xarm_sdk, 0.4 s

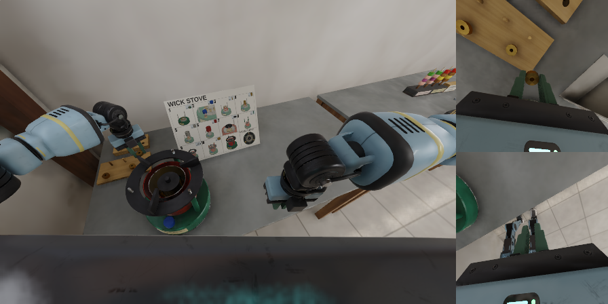R 295 -141 202, 2 1 -100, 6 -100 -1, 12. L 558 394 104, 1 0 -100, 65 -76 1, 26. Base. Camera 136 1 619, 64 0 -77, 1 -100 0
right.set_servo_cartesian([294.6, -141.3, 202.4, -179.6, -1.0, 3.5])
right.set_gripper_position(95)
left.set_servo_cartesian([557.9, 393.6, 103.7, 179.4, -0.6, 40.6])
left.set_gripper_position(203)
base.move(0.0, 0.0, 0.0)

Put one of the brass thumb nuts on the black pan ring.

right.set_servo_cartesian([294.7, -141.6, 202.3, -179.6, -1.0, 3.5])
left.set_servo_cartesian([532.4, 334.7, 172.3, 179.9, -0.2, 54.2])
left.set_gripper_position(137)
